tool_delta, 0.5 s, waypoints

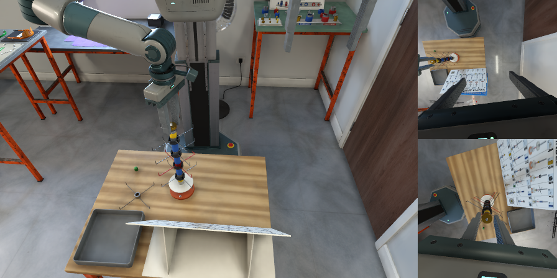R -131 550 622, 0 100 0, -46 0 -89, 38. L 236 265 558, 0 100 0, 100 0 0, 128. Base. Camera 898, -2 70 71, 100 3 0

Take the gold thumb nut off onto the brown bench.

R500500501500500548500 L500500499500500500500 B500500500
